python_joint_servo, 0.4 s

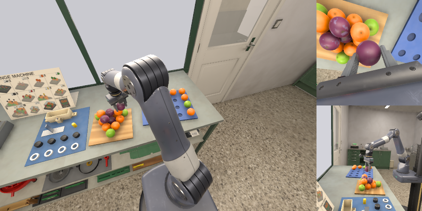R joints -24 42 70 0 67 -1, 540 215 149, 2 1 -100, 43 -90 0, 53. Torso joints 530. Base. Camera 16 131 703, 63 -19 -75, -29 -96 0
arm.servo_j([-0.421, 0.728, 1.229, -0.004, 1.162, -0.026])
arm.gripper.move(0.053)
torso.move(0.530)
base.move(0.000, 0.000, 0.000)

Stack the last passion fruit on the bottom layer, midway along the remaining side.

arm.servo_j([-0.541, 0.749, 1.206, -0.002, 1.178, 0.117])
arm.gripper.move(0.049)
